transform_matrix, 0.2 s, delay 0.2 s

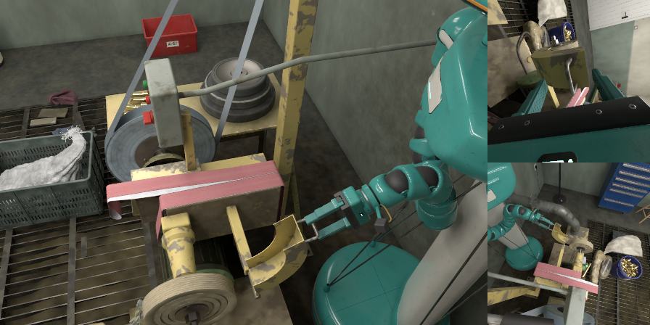R 268 369 946, 61 64 -47, 33 33 88, 80. Camera 159 936 1755, 33 -60 -73, -87 -50 2
matrix: -0.717 0.333 0.613 0.268 0.697 0.332 0.635 0.369 0.008 0.883 -0.470 0.946; gripper: 0.080

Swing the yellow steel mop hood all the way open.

matrix: -0.717 0.331 0.613 0.268 0.697 0.333 0.635 0.369 0.006 0.883 -0.470 0.946; gripper: 0.110
